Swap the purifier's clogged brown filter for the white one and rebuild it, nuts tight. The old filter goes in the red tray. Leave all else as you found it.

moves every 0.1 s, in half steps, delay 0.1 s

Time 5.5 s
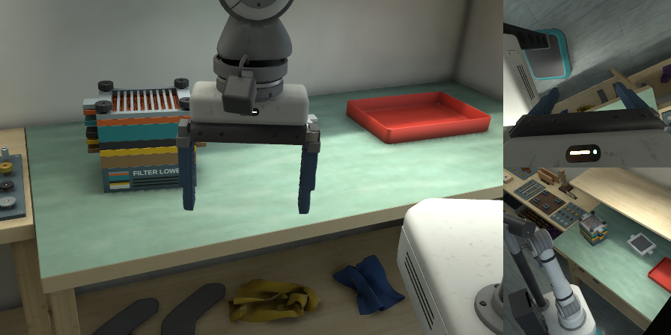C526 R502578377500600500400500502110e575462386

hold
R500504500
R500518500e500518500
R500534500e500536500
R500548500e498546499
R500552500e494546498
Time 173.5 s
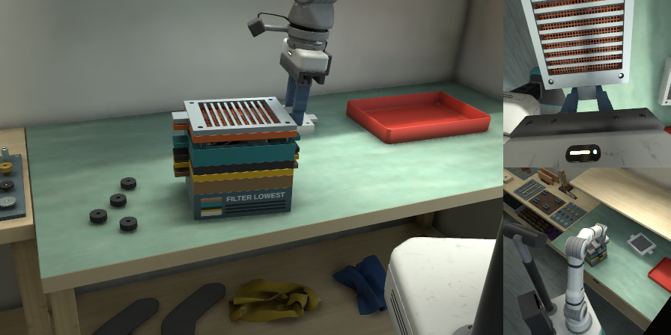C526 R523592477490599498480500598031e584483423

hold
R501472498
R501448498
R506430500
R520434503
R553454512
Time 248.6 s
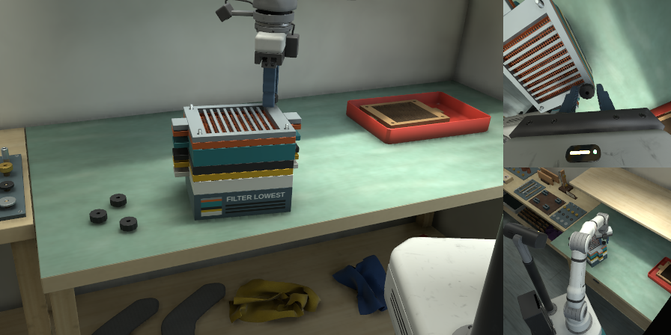C526 R513588489500600500496500600035e574489431

R500500500500382500500
R500500500500382500500
R500498500499384502500
R500498500499382502500
R500500500500382500500
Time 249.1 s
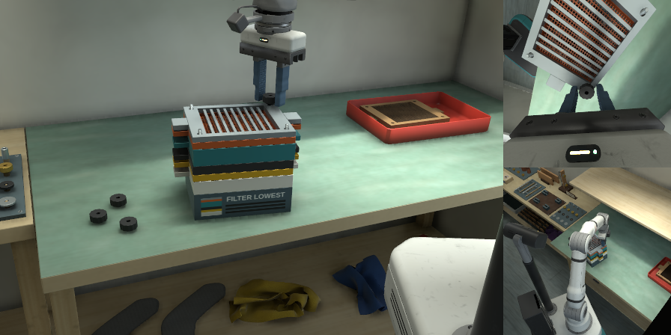C526 R513588489500600500412500547035e574489431

R500500500500382500500
R501500498500382500500
R500500500500382500500
R500500500500382500500
R500500500500382500500
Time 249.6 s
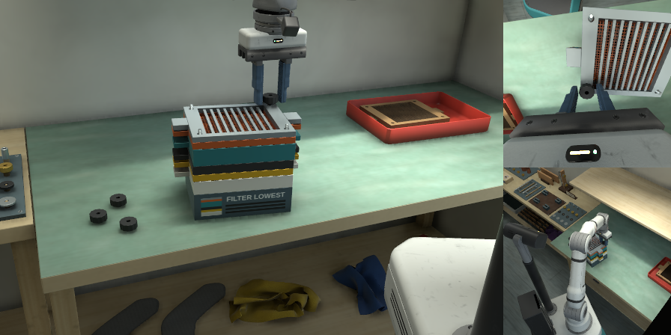C526 R513588489500600500415500447035e574489431

R500498500499384502500
R500498500499384502500
R500500500500382500500
R500500500500382500500
R500500500500382500500
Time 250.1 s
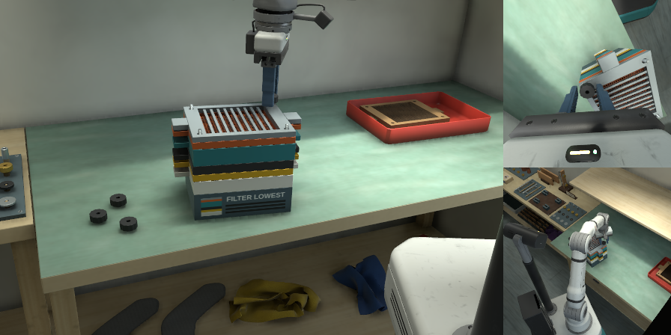C526 R513588489500600500503500400035e574489431

R502498501499382502500
R500500500499382502500
R500498500500382500500
R500500500500382500500
R501500498499382502500
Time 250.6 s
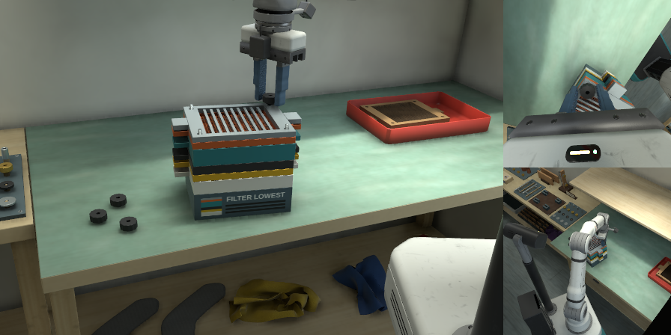C526 R513587489500600500588499452035e574489431

R500500500499384502500
R500498500501384502500
R500498500502386501500
R500500500500418500500
R500500500
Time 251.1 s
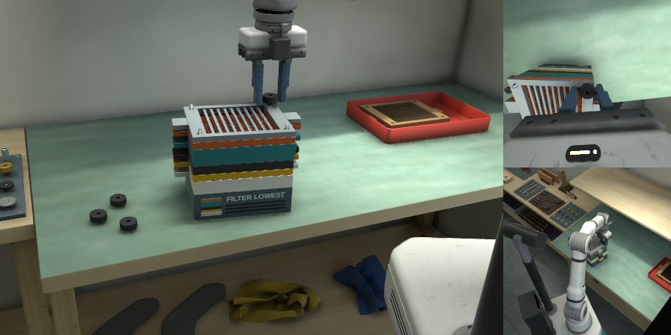C526 R513587489500600500587500549035e574489431

R500500500500492500500
R500498500500500500483
hold
R500500500
hold
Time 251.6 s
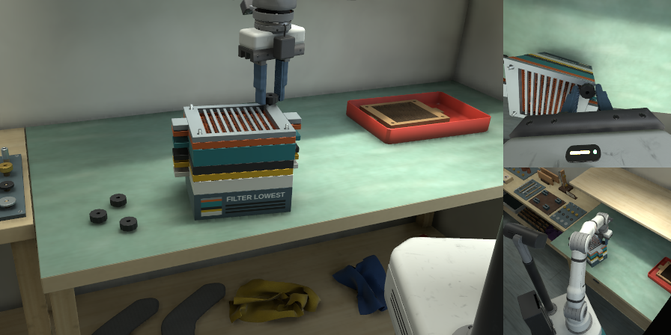C526 R513587489500600500583500556027e574489431

hold
hold
R501500498500546500500
R501500498500592500500
R501500498500616500490
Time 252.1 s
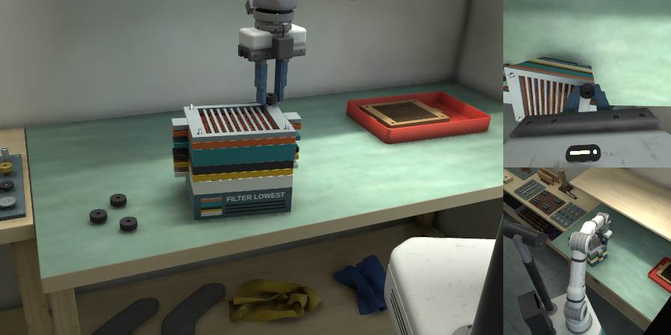C526 R513587489500600500596500528026e574489431

R501500498500618500500
R499500498501620498500
R499500498501620498500
R498500499501620498500
R498500499501618498500
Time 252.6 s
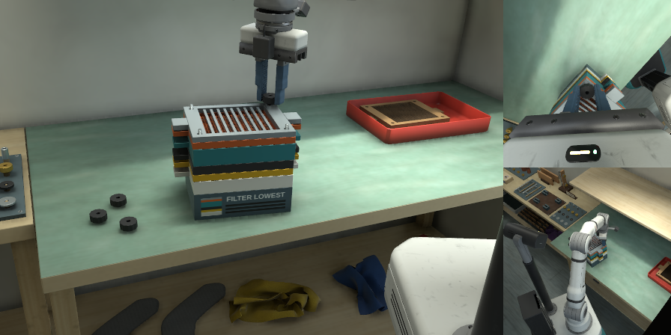C526 R513587489500600500573500431026e574489431

R498500499499618498500
R498500499499620498500
R498500499498620499500
R498500499500618500500
R498500499500618500500
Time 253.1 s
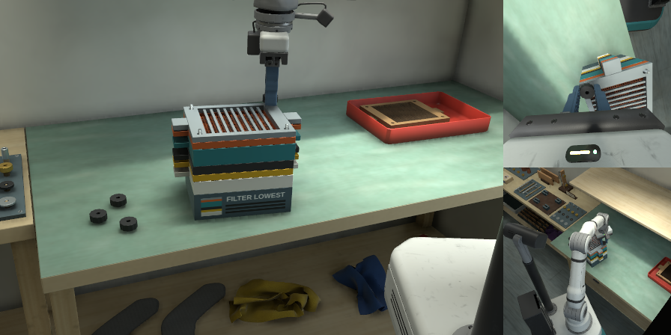C526 R513587489500600500478500402026e574489431

R498500499498620499500
R498500501498620499500
R498500501500620500500
R498500501500618500500
R498500501500618500500
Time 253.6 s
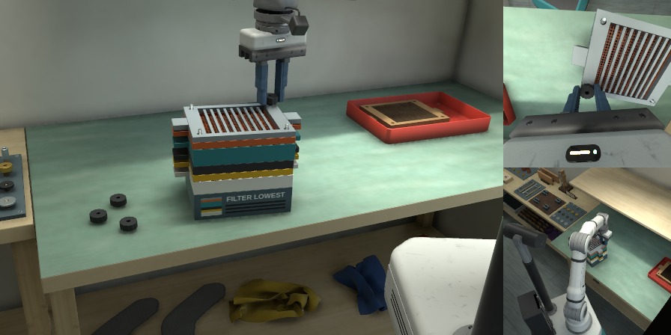C526 R513587489500600500405500470026e574489431

R499500502501618498500
R499500502501620498500
R499500502499620498500
R499500502499618498500
R499500502501618498500
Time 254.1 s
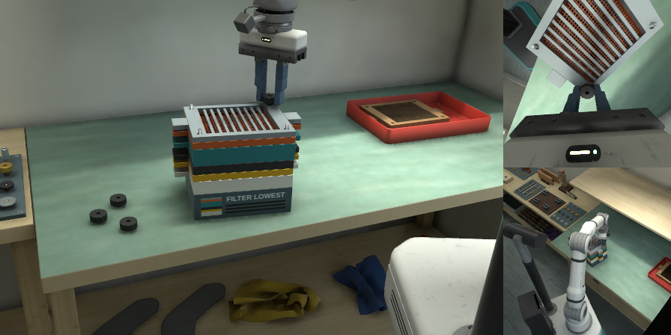C526 R513588489500600500426500567026e574489431

R499500502501618498500
R500500500501620498500
R500500500499618498500
R500500500499618498500
R500500500499610498510
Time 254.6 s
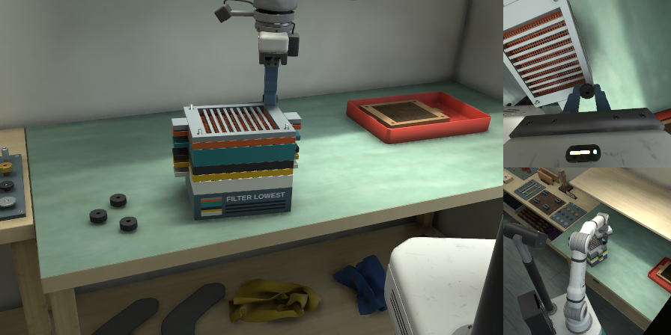C526 R513588489500600500521500598026e574489431

R500500500500572500500
hold
hold
R500500500498500499500
hold
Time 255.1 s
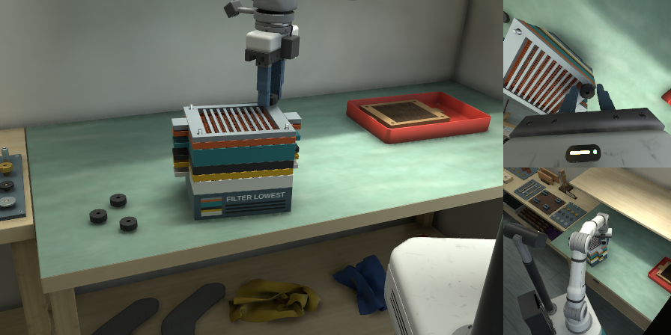C526 R513588489500600500551500586036e574489431

hold
R502500501500454500500
R500500500500408500500
R500500500500384500500
R500500500502382501500
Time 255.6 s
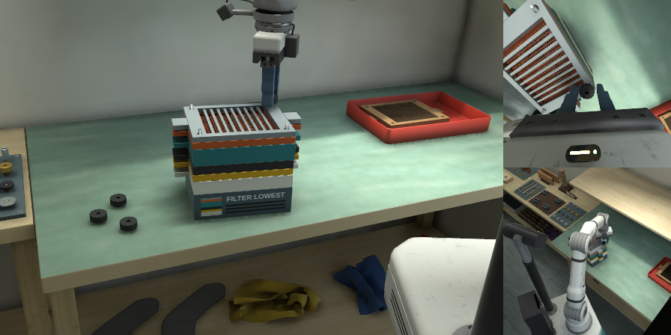C526 R513588489500600499502501600036e574489431

R501500498501382502500
R501498498499382502500
R500498500500382500500
R499500502500382500500
R500500500500382500500
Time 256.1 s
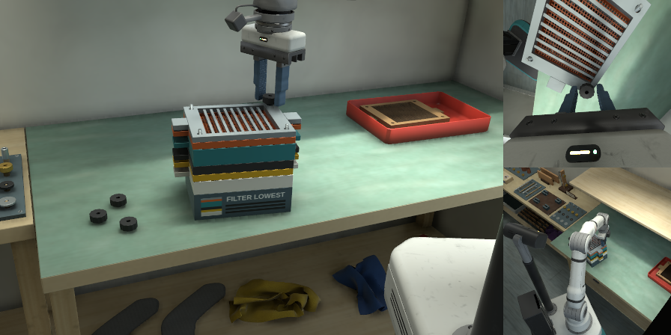C526 R513588489500600500415500552036e574489431

R501500498499382502500
R501498498499382502500
R500498500500384500500
R499500502500384500500
R500500500500382500500
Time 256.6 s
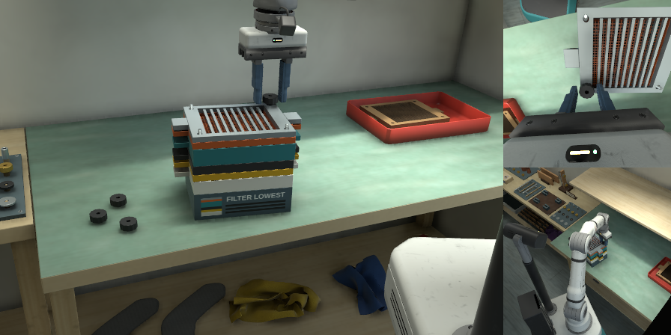C526 R513588489500600500412500453036e574489431

R500500500500382500500
R501500498499382502500
R500500500499382502500
R502498501499382502500
R500498500502382501500
